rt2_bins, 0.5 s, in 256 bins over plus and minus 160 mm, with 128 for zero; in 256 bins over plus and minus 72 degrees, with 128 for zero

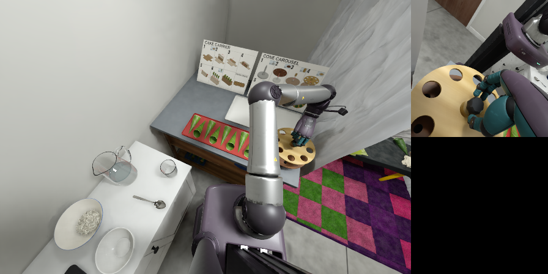R 432 -254 152, 0 0 -100, -96 29 0, 34, tips 15 22 124, 24 70 125, 6 72 125, -9 40 58, -22 40 52. Base. Head 8 58. Camera 11 163 760, 52 7 -85, 14 -99 0

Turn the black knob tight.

0 128 127 128 128 128 168 159 128 127 128 128 129 128 128 129 128 127 128 134 128 128 133 128 128 128 128 128
